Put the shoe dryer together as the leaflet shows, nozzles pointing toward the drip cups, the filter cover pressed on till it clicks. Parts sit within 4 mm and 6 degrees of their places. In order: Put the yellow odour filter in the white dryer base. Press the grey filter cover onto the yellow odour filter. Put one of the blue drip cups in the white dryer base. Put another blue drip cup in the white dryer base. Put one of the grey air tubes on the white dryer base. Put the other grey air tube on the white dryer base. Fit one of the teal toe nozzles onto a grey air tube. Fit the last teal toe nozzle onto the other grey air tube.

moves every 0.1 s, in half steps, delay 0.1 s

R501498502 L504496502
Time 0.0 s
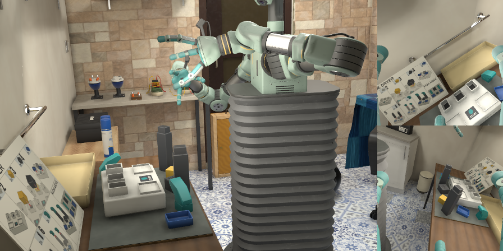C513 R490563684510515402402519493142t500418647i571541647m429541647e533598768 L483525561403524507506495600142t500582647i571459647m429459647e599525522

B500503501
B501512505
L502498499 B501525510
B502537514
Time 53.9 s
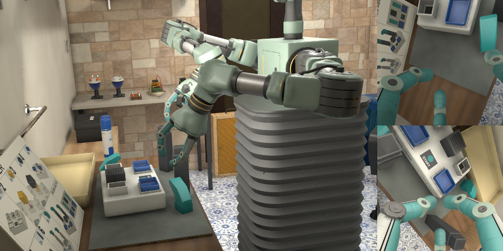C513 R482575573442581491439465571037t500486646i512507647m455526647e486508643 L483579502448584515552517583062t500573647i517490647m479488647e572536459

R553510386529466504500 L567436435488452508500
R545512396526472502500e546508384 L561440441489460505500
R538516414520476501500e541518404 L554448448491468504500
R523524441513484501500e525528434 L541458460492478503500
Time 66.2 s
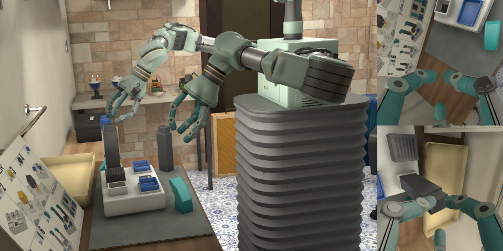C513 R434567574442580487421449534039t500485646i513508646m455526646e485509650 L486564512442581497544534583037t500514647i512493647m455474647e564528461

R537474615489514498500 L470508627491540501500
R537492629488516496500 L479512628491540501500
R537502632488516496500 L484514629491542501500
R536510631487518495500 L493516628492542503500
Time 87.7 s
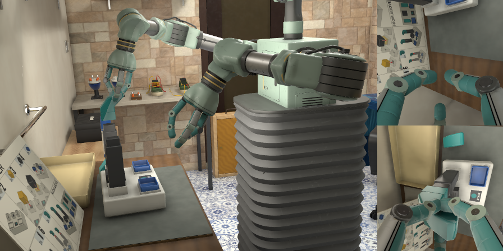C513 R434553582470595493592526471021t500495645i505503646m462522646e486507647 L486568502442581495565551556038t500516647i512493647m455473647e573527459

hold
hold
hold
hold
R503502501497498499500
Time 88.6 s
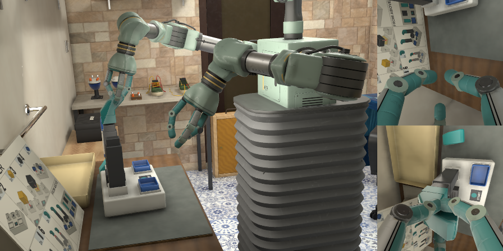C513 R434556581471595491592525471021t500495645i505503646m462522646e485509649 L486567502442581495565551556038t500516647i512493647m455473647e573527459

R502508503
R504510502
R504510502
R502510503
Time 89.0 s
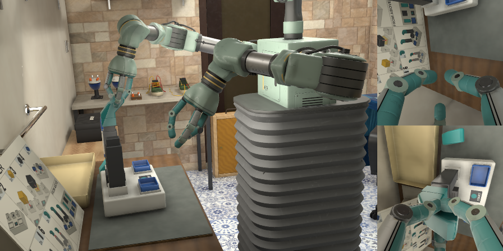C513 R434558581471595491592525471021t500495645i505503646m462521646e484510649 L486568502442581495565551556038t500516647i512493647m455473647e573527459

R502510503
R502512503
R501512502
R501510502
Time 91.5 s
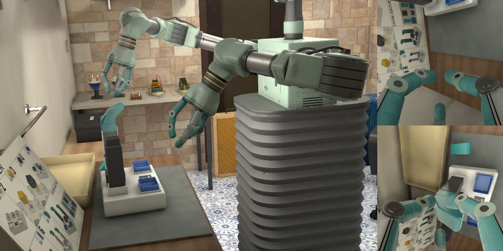C513 R431550590465593488591531473040t500485646i513508646m454526646e485507659 L487567502441581495565551556038t500516647i512493647m455473647e573527459

R460600583494490523500
R470616559494490523500
R479626541494492523500
R490632524495494518500
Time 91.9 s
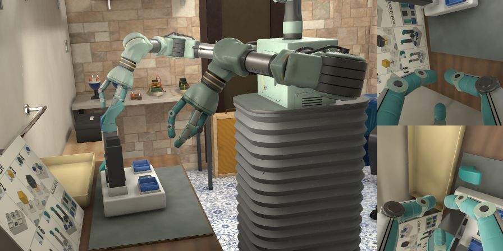C513 R422567606453586482587543477040t500485646i513508646m454526646e484521678 L486567502442581495566551556038t500516647i512493647m455473647e573527459

R495630511496496512500
R498618504497498507500
R498600501
R498576501
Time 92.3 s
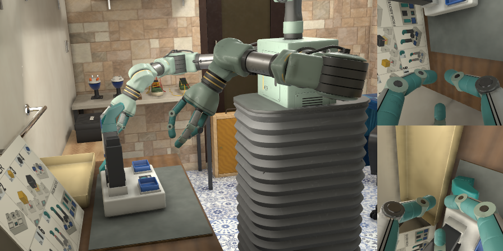C513 R420593608446581478584550479040t500485646i513508646m454526646e485539684 L486567502442581495565551556038t500516647i512493647m455473647e573527459

R500556500
R503530501
hold
R502500503
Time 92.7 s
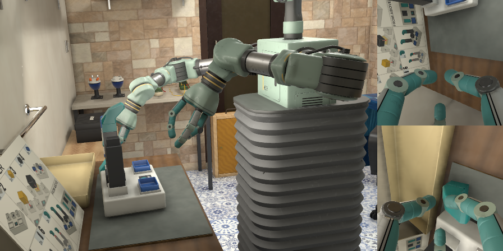C513 R420603608445581478584551479040t500485646i513508646m454526646e485547683 L486568502442581495565551556038t500516647i512493647m455473647e573527459

R502498503
hold
R501500502
R497512499
R493528497
R489540498501500502500
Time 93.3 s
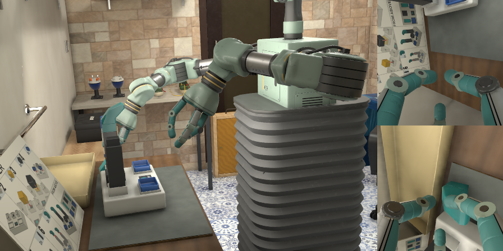C513 R420604608445581478584551479040t500485646i513508646m454526646e485547683 L486567502442581495565551556038t500516647i512493647m455473647e573527459

R487544499
R489546498
R489542495
R491536497
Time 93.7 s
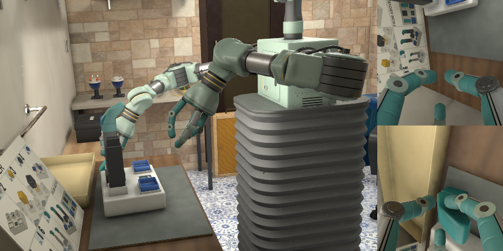C513 R417611607445581479583551479040t500485646i513508646m454526646e485553680 L486568502442581495565551556038t500516647i512493647m455473647e573527459

R492528498
R497516499
hold
hold
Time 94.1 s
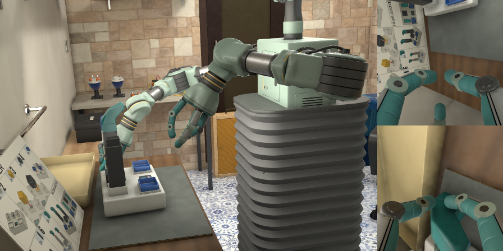C513 R415618606445581479583551479040t500485646i513508646m454526646e485557677 L486568502442581495565551556038t500516647i512493647m455473647e573527459

hold
Rt500505500i496497500m505498500
hold
Rt500505500i496497500m505497500
Rt500505500i495498500m504497500
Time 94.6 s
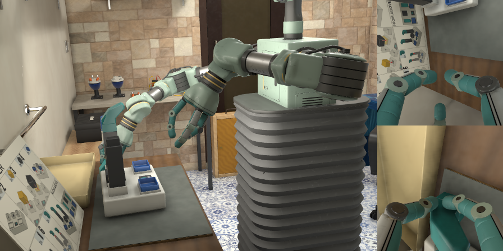C513 R415619606445581479583551479033t500488647i511506647m458525646e485557677 L486567502442581495565551556038t500516647i512493647m455473647e573527459

Rt500505500i495498500m504497500
Rt500505500i495497500m504497500
Rt500504497i495497496m506497499
R502494503t500511493i485491489m517490497
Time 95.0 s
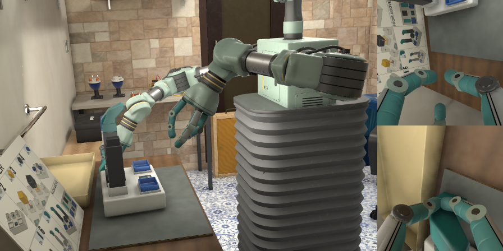C513 R415619606445581479583551479025t500493647i507504648m460523647e485557677 L486567502442581495565551556038t500516647i512493647m455473647e573527459

R502474503t500518488i477486481m527485492
R501446502t500519487i476486480m529483490
R501410502
R501386502t500518488
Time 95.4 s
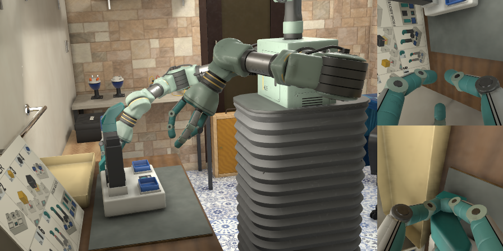C513 R415613606445581479583551479021t500495645i505504646m462522646e485555678 L486568502442581495565551556038t500516647i512493647m455473647e573527459

R501368502
R502362503
R502360503
R502360503500502500500
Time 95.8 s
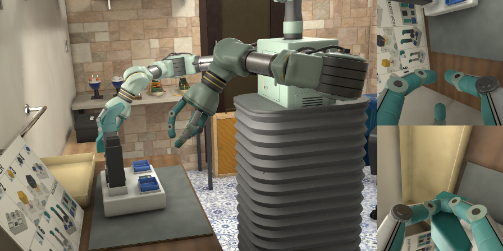C513 R415593606445581479583551479021t500495645i505504646m462522646e484541680 L486567502442581495565551556038t500516647i512493647m455473647e573527459

R503360498500504500500e501412487
R504362492500506500500
R510366476500506500500
R514374457499506498500
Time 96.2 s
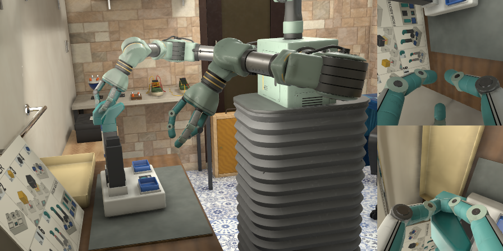C513 R415564606444581480583551477021t500495645i505504646m462522646e484525679 L486567502442581495565551556038t500516647i512493647m455473647e573527459

R520392426500504500500
R524414404500506500500
R528446384
R531472375500506500500
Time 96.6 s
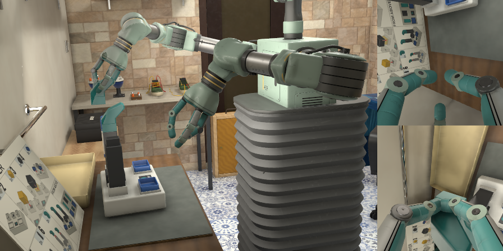C513 R419545591444581482582551474021t500495645i505504646m462522646e484512666 L486567502442581495565551556038t500516647i512493647m455473647e573527459

R537498373500506500500
R544512376500506500500
R554520381498506501500
R562524385499504503500
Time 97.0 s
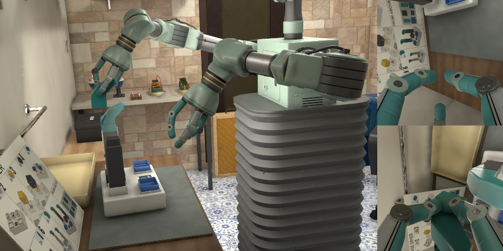C513 R426545567444581485581551471021t500495645i505504646m462522646e485508644 L486568502442581495565551556038t500516647i512493647m455473647e573527459

R561522388499504503500
R553522393500504500500
R542528409
R529538432500502500500
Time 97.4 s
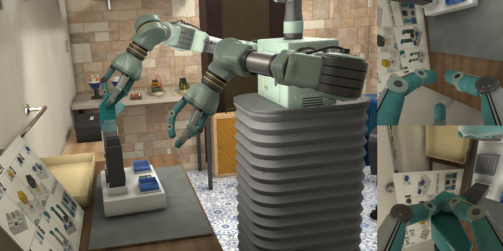C513 R436550546443581486580551469021t500495645i505504646m462522646e490509624 L487567502442581495565551556038t500516647i512493647m455473647e573527459

R516542463
R507538488
R502522503498500501500
R503510505
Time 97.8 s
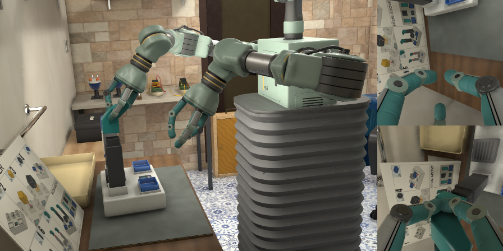C513 R438558539443581487580552468021t500495645i505504646m462522646e493514614 L486568502442581495565551556038t500516647i512493647m455473647e573527459

hold
hold
hold
R502496503499500498500
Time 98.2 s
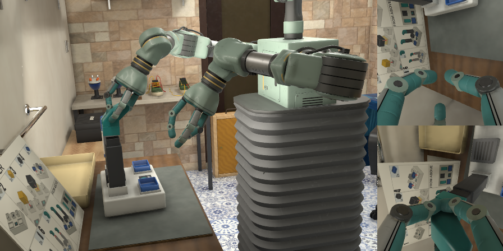C513 R439559539442581487580552468021t500495645i505504646m462522646e492515615 L486567502441581495565551556038t500516647i512493647m455473647e573527459

R502498503497496495500
R499502503496494491500
R499506503
R502508503
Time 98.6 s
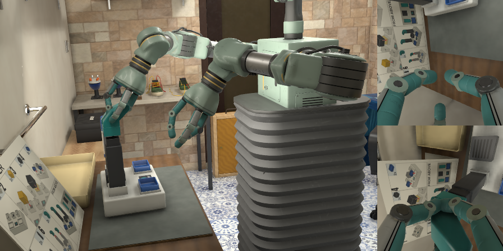C513 R438560538446583484582548469021t500495645i505504646m462522646e492516615 L486567502442581495565551556038t500516647i512493647m455473647e573527459

R504510502
R504510502499500498500
R502510503
R502510503
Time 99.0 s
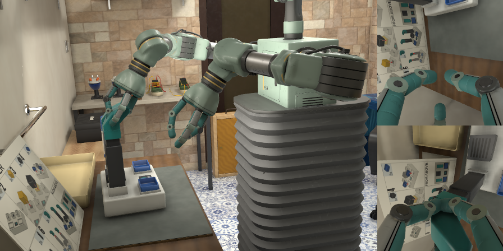C513 R438562538447583484583547470021t500495645i505504646m462522646e491517616 L486568502442581495565551556038t500516647i512493647m455473647e573527459

R502510503
R504510502
R504510502
R503510505
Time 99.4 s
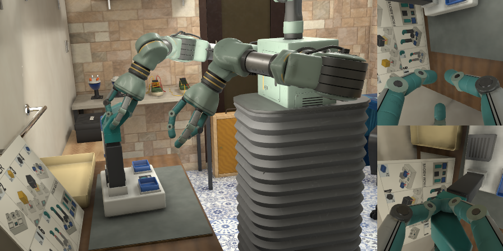C513 R438564538447583483583547469021t500495645i505504646m462522646e491519616 L486568502442581495565551556038t500516647i512493647m455473647e573527459

R503510505
R502510503
R502508503
hold
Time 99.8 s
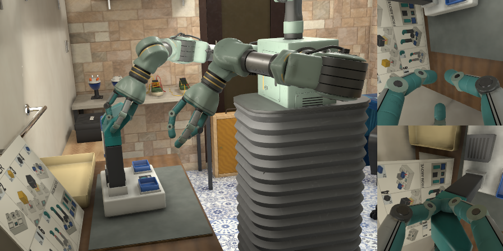C513 R438567538447583483583547469021t500495645i505504646m462522646e491520616 L486567502442581495565551556038t500516647i512493647m455473647e573527459

hold
hold
Rt500512493i481489486m524486493 Lt500516500i516491500m518511500
Rt500482507i509505504m505497503 Lt500524500i523487500m511506500
Rt500442508i549528507m478513504 Lt500529500i527484500m500500499
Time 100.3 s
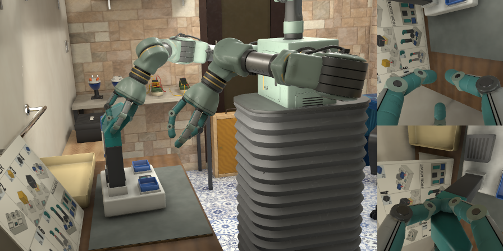C513 R438567538447583483583547469021t500495645i505504646m462522646e490521616 L486567502442581495565551556039t500516647i512493647m455474647e573527459

Rt500434503i564538501m467520500 Lt500527500i526485500m486492500
Rt500444493i555532494m469518496 Lt500526500i525486500m479488500
R502494503t500473492i528516492m484509495 Lt500526499i525486499m477487500
R508476504t500489496i510506496m495503498 Lt500526499i524486499m476487499
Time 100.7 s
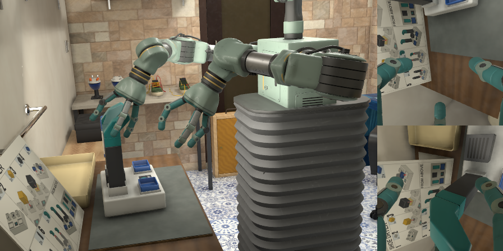C513 R438567538447583483583547469130t500429651i561535651m434538649e490521616 L486568502442581495565551556094t500556648i547473647m453472647e573527459

R513454508501498502500 Lt500517499m484491499
R516436516504494502500 Lt500509499
R518432526507490503500 Lt500502500
R518440541509486503500
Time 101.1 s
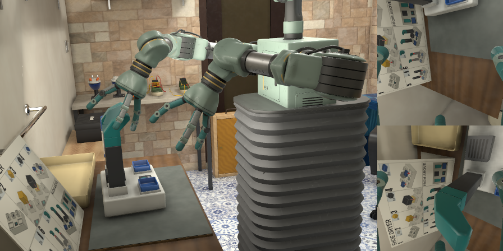C513 R440563539447583483583547470142t500418647i571541647m429541647e491516617 L486568502442581495565551556142t500581647i570459646m430460646e573527459

R518454555511480505500
R516472574513476505500
R517486588518470505500
R516498601522464507500
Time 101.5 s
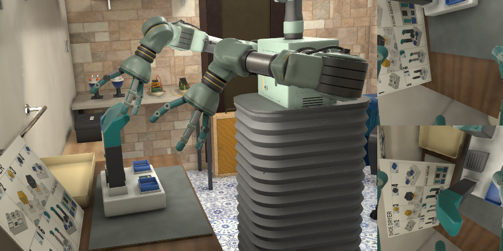C513 R443553546446583483584551482142t500417646i572541646m429541647e489509628 L487567502441581495565551556142t500582647i571459646m429459646e573527459

R515508611526458509500
R515512614528454510500
R515516614531452510500
R515516614531450510500
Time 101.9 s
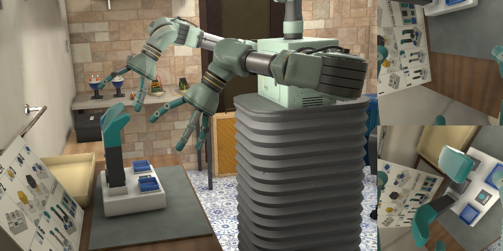C513 R445553565446582482582556510142t500417646i572541646m429541647e486505649 L486567502442581495565551556142t500582647i571459646m429459646e573527459

R513516612531450510500
R513516612531450513500
R513516612531450513500
R513516612531450513500
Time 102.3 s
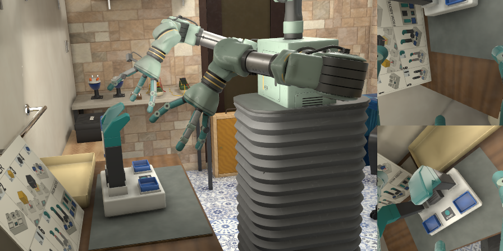C513 R447557588446582481566556550142t500417646i572541646m429541647e487504670 L486567502442581495565551556142t500582647i571459646m429459646e573527459

R513516612532450512500
R513518615532452512500
R514518616530452511500
R515518618527456511500
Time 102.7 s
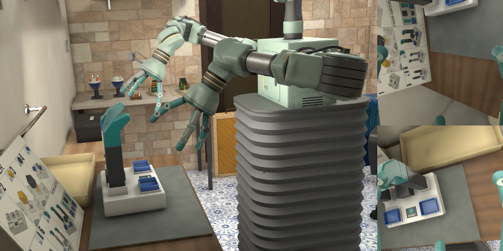C513 R449560609445581480541547578142t500417646i572541646m429541647e493504690 L486567502442581495565551556142t500582647i571459646m429459646e573527459

R515520618527458511500
R513522607523466509500
R510526590517472508500
R508530562511482505500
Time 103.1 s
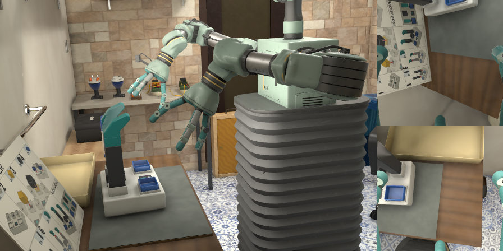C513 R452564630445581478514535593142t500417646i572541646m429541647e504508710 L487567502441581495565551556142t500582647i571459646m429459646e573527459

R505532535507490503500
R503522515504496502500
R503510505503498501500
hold
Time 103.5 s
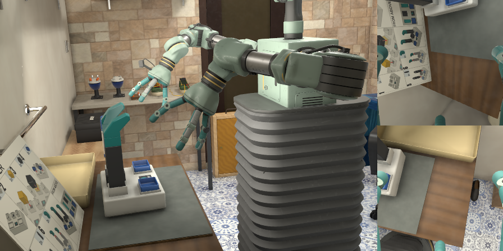C513 R452570639445581478505530595142t500417646i572541646m429541647e509513717 L486567502442581495565551556142t500582647i571459646m429459646e573527459

R503496501
hold
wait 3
R500498500
hold
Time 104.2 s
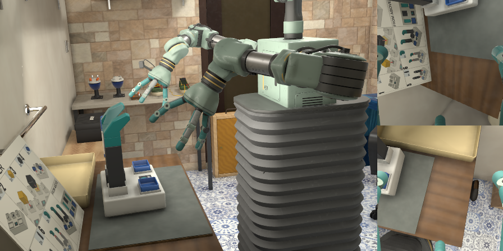C513 R453570639445581478505529596142t500417646i572541646m429541647e509513717 L486567502442581495565551556142t500582647i571459646m429459646e573527459

hold
hold
hold
hold
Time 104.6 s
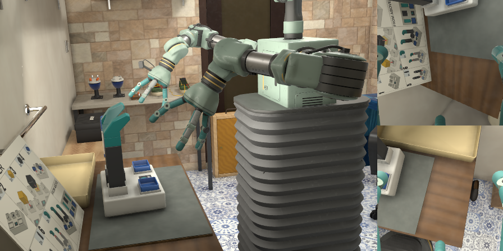C513 R452570639445581478505529596142t500417646i572541647m429541647e509513717 L486567502442581495565551556142t500582647i571459646m429459646e573527459

hold
hold
hold
hold
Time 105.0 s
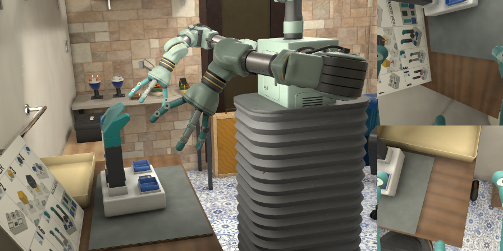C513 R452570639445581478505529596142t500417646i572541646m429541647e509513717 L486567502442581495565551556142t500582647i571459646m429459646e573527459

done
